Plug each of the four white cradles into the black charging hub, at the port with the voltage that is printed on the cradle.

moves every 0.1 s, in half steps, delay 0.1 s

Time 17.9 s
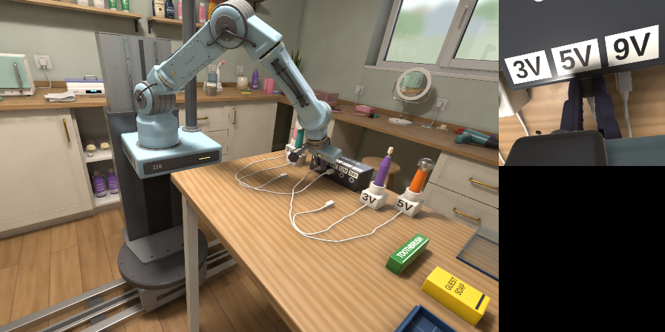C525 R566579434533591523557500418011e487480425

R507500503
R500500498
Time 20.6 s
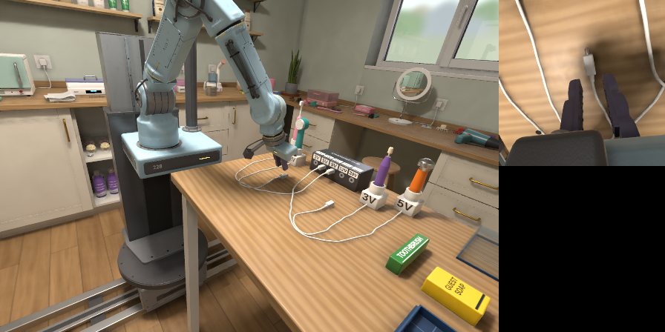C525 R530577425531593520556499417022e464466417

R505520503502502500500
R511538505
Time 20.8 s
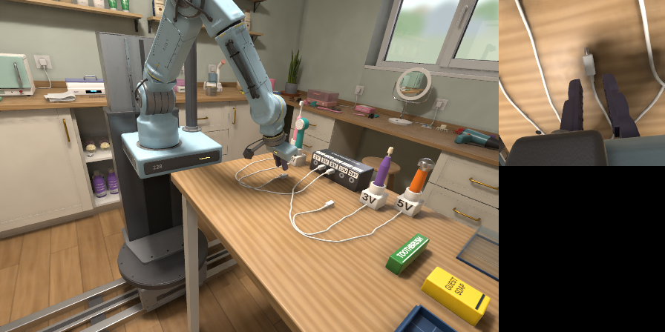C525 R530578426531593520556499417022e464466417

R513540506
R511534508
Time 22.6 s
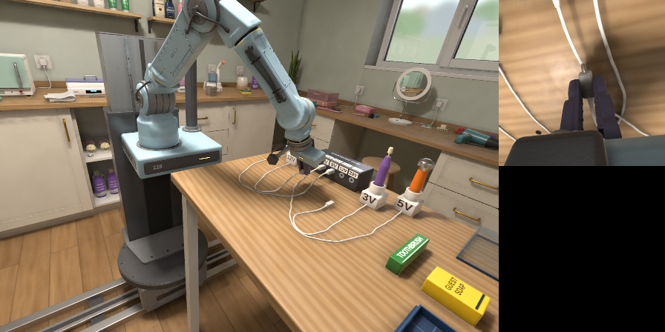C525 R550576415531593521556500417011e473473416

R590508491
R579514505
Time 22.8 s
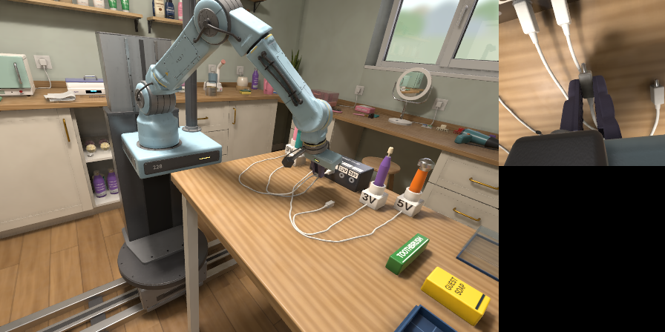C525 R560576413531593522557501418011e479479416

R561516514
R540514514
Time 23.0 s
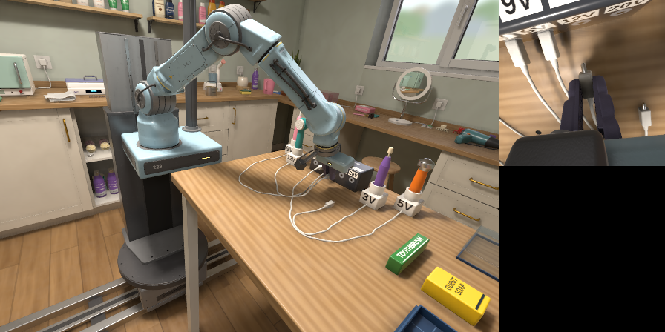C525 R568578414531593522557501418011e485484417

R520508509
R507502505
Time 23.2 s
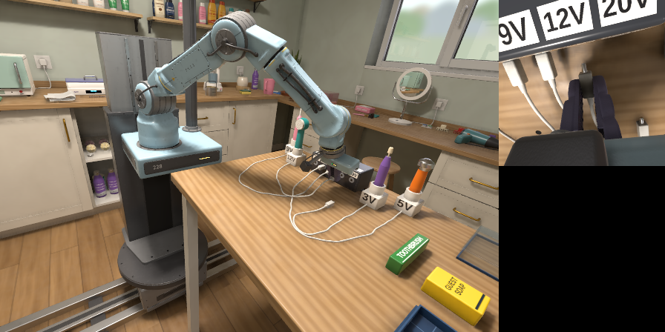C525 R572579416531593522557500418011e489488419

R500500500500500500500
hold
R500500502
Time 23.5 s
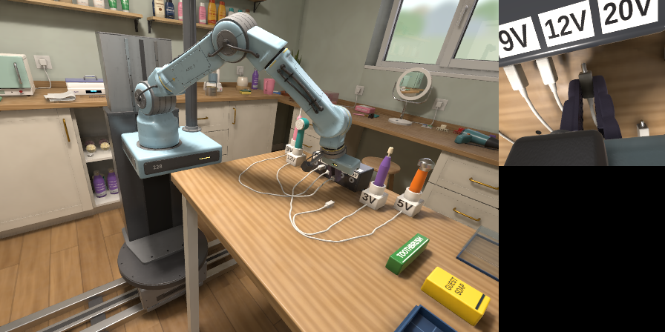C525 R572579416531593522557500418011e489488419

R507500507500498500500
R514500510502496498500
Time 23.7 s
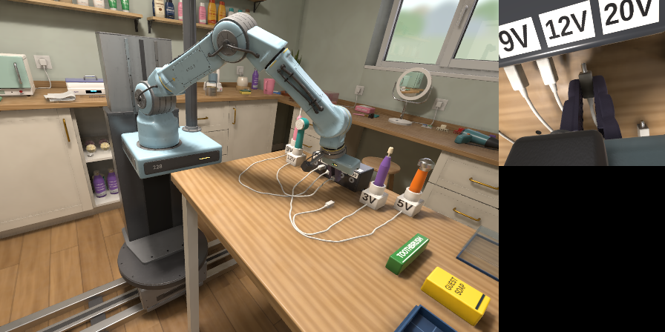C525 R572579416531593522557500418011e490488419

R514500512
R511498508
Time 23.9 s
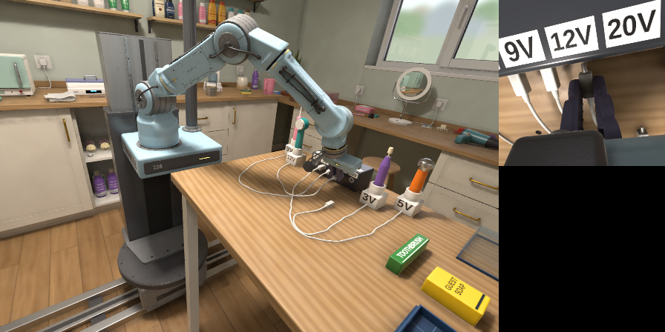C525 R574579417531592523558500419011e490489419

R513498508
R516500510
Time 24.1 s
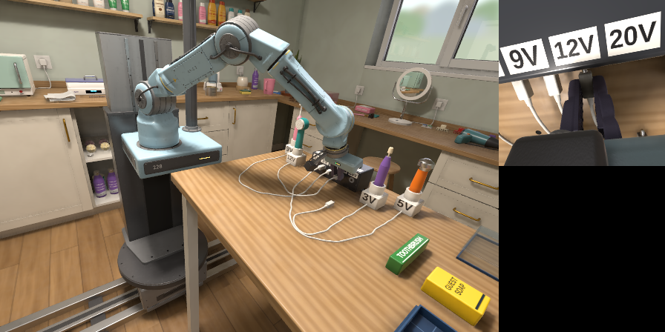C525 R575579418531592523558500419011e491490420

R518500514
R522500515
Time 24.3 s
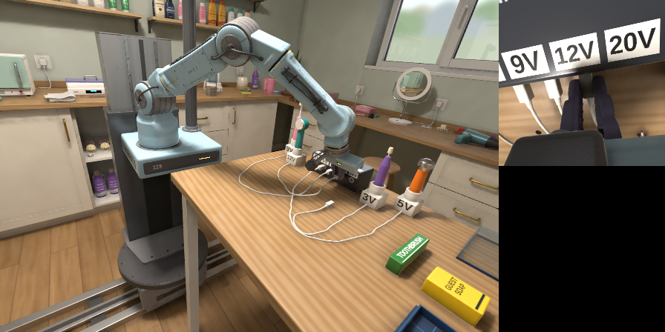C525 R576579419530593523558501419011e492490420

R520500515
R516500510
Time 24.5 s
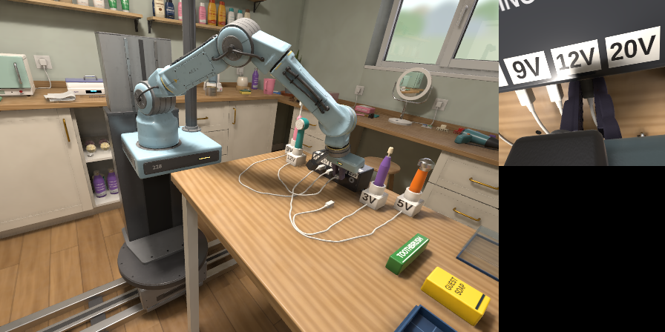C525 R577579419530593523558501419011e493491421

R507500503
R498500498
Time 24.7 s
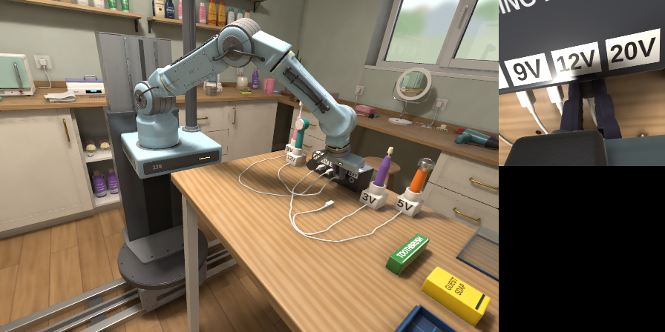C525 R577579419530593523558501419011e493491422

R498500498
hold
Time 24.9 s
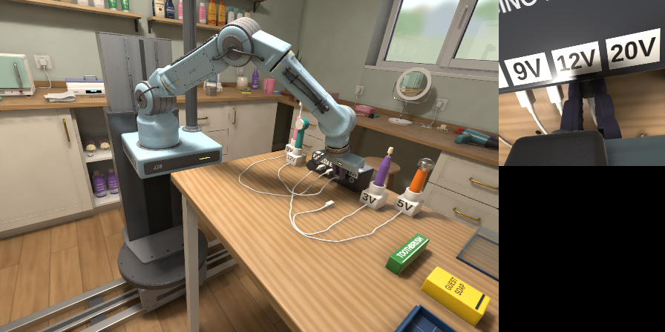C525 R577579419531592523558500419011e492490421

R498500500
hold
R498500500500500500510
hold
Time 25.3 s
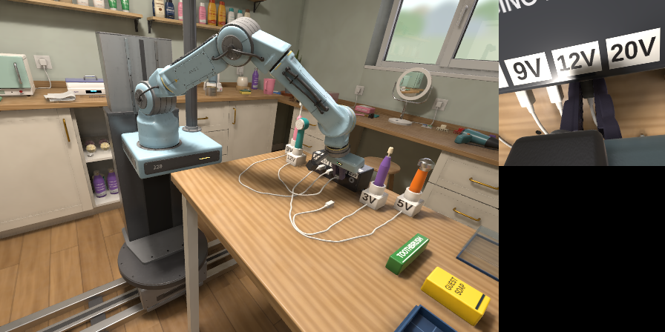C525 R577579419531592523558500419011e492490421

hold
hold
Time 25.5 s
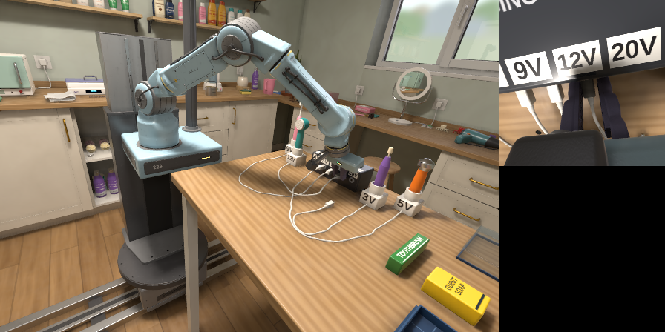C525 R576579419531592523558500419021e492490421

R500498498
R493484497
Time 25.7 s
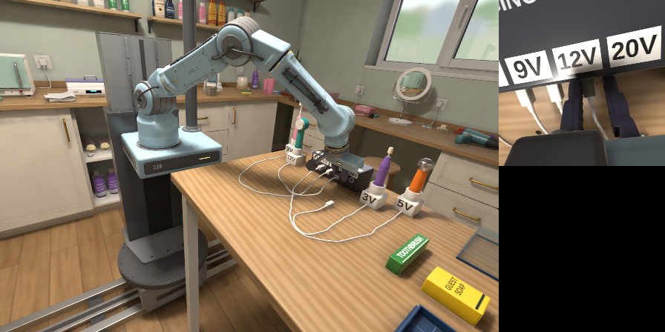C525 R576579419531592523558500419022e492490421

R489466492
R479460477
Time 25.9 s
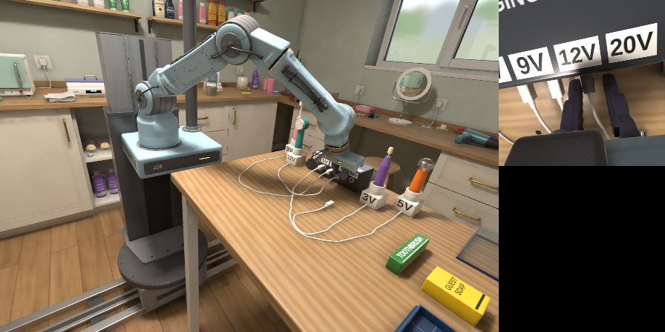C525 R575577419531592523558500419022e491489421

R470466458502498498500
R461478437503498495500
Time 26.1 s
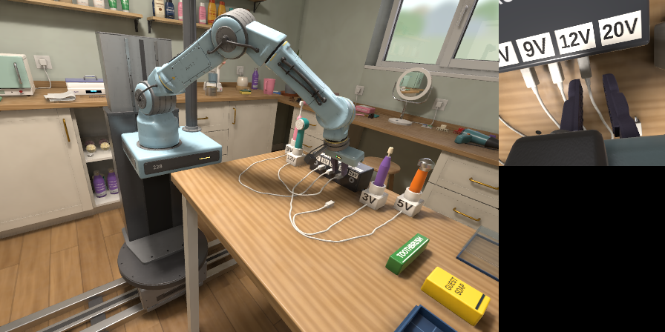C525 R573573416532592523558500419022e489486420

R455490422503498495500
R454502418
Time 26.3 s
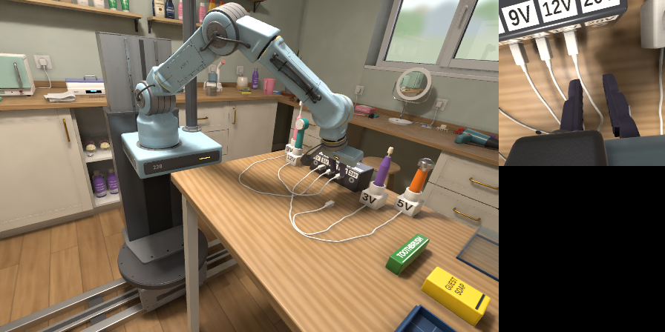C525 R568570408533591524559500419022e484484416

R454510420502498498500
R459518425503496495500
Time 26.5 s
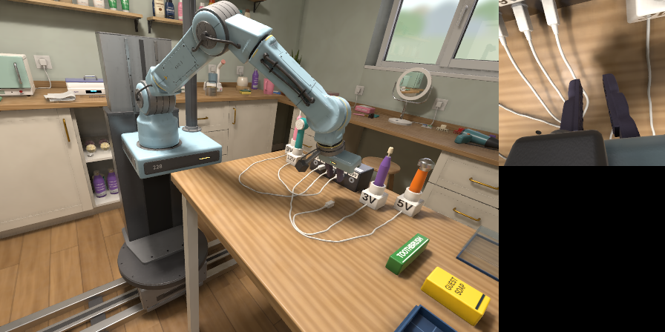C525 R563571399534591525560500420022e479485410

R468524434
R482526456502498498500
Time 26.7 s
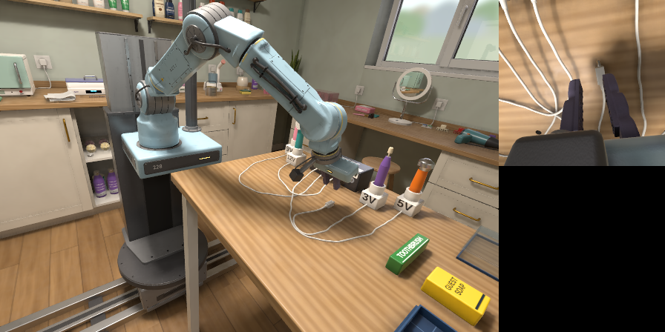C525 R558573391535590527561500421022e475487404

R493526477502500498500
R499516490
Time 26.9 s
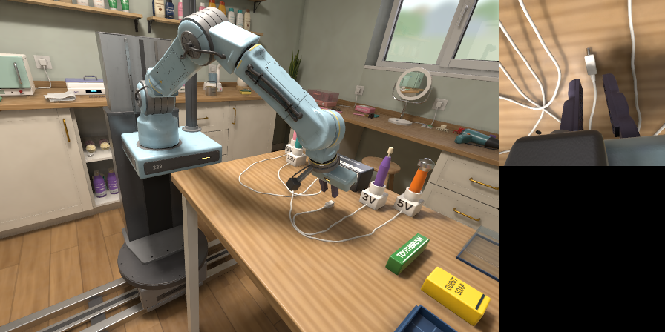C525 R557576387535589527561500421022e474490401

R500506498
hold
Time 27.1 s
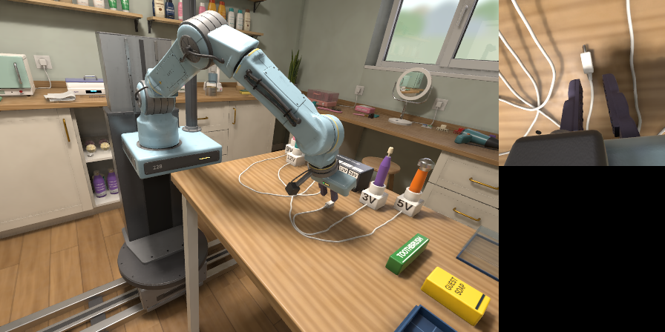C525 R557578386536589528561500421022e473492399

hold
R507518507500500498500
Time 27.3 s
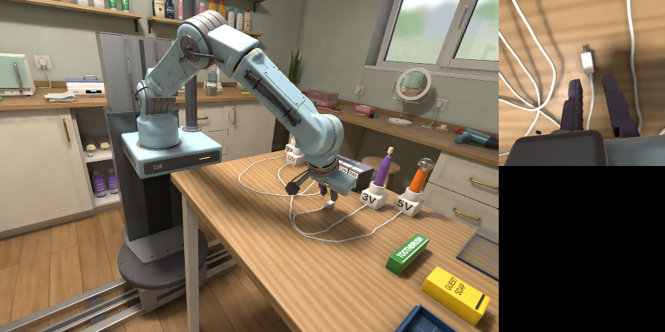C525 R557578386536589528561500421022e473492399

R514534516
R516538516
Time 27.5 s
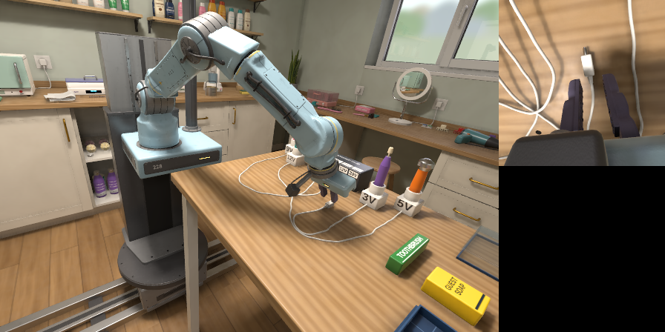C525 R558580387536589528561500421022e474493399

R514530510
R509520507
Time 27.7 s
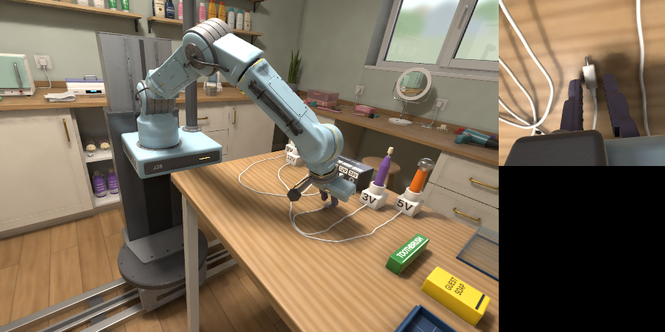C525 R559584389536589528561500421022e476495399

R505512503500500500478
R502504502
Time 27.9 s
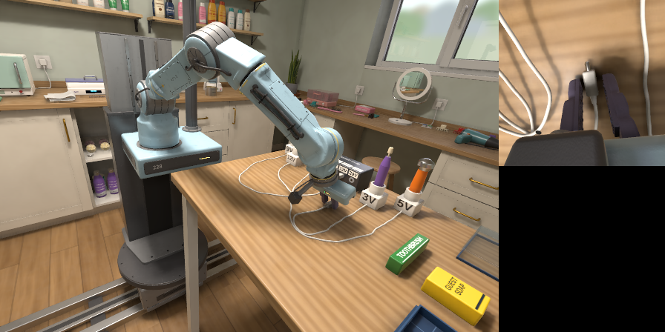C525 R560586389536589528561500421022e477497399

R500502500
hold
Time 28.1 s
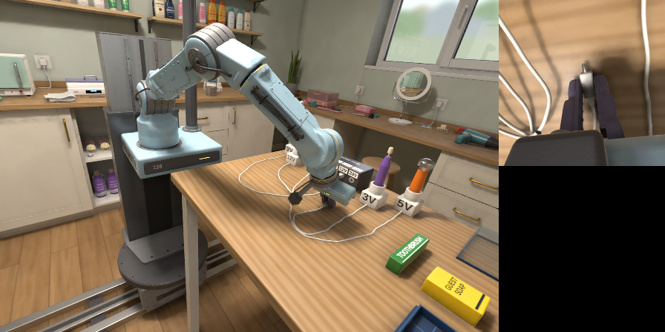C525 R560586389536589528561500421012e477497399

hold
hold
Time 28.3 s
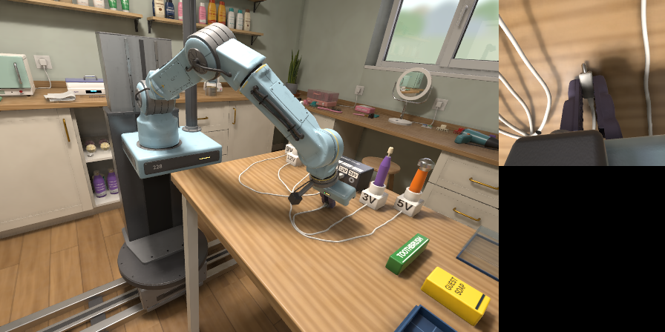C525 R560586389536589528561500421012e477497399

hold
R492486501
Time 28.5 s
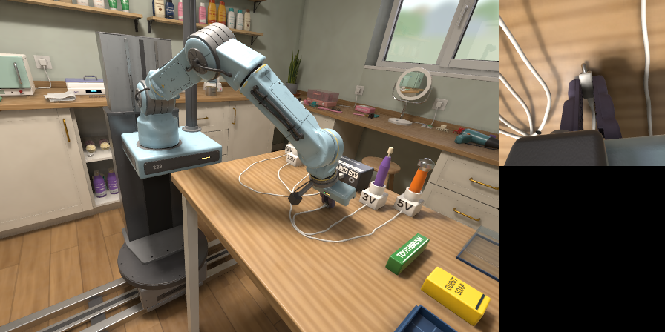C525 R560586389536589528561500421011e477497399

R485468506
R475456526
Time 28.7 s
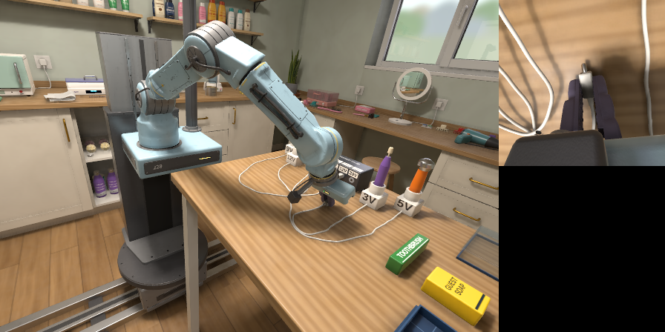C525 R559584390536589527561500421011e477496399

R469456549
R468460571
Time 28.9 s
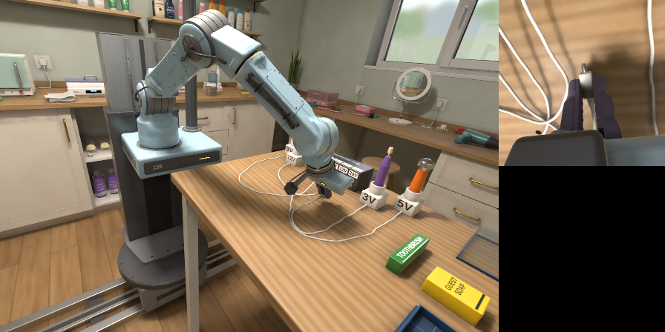C525 R556580393536589528561500421011e474491400

R472472585500502500500
R479484594
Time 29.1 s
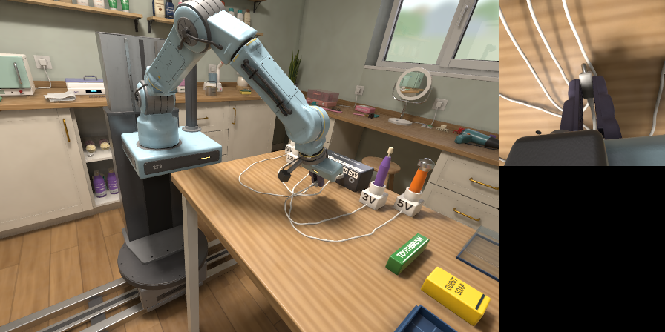C525 R553575402537589527560499420011e471484403

R486490599e505456550
R494498602500502502500e517466552
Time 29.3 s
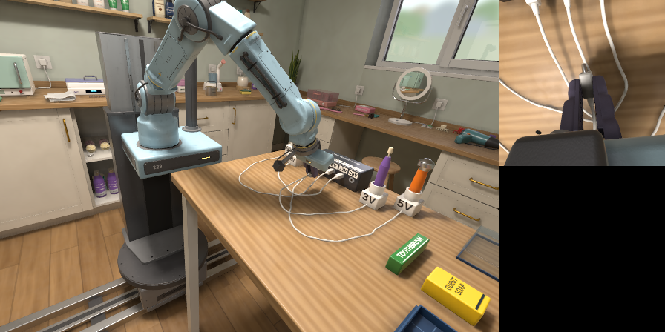C525 R551574412537589527560499420011e470478408

R504506598e525478547
R514516587500502500500
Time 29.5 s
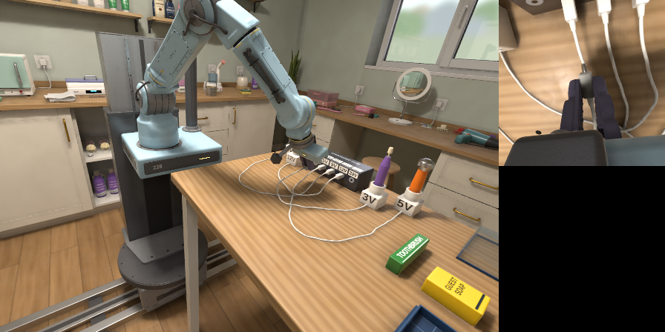C525 R550574423537589527559500419011e472474413

R525520573
R527520551500502500500
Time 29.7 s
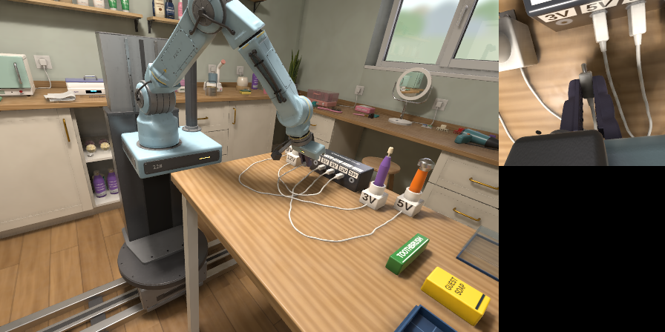C525 R553576432537589526558500419011e475473418

R525516531
R514510516
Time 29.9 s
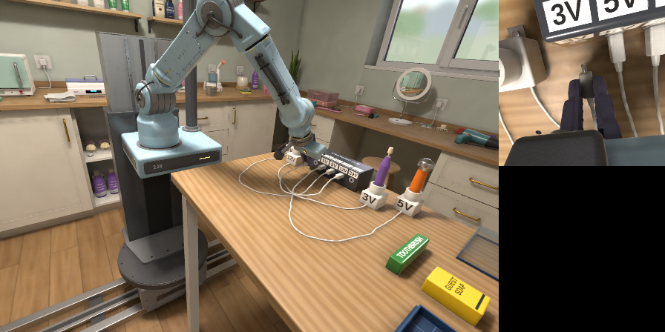C525 R556578437537589526558499419011e479474421

hold
hold
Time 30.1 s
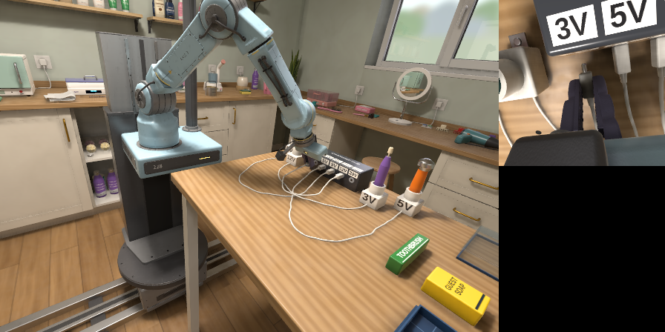C525 R557579438537589526558499419011e481475422

hold
R507500503
R513500506502502498500
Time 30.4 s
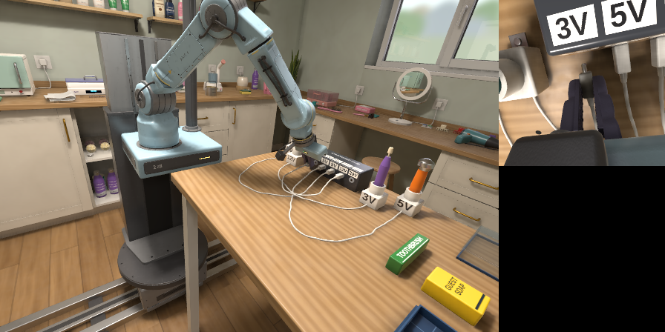C525 R557579438537589526558499419011e481475422

R515502508
R511500507
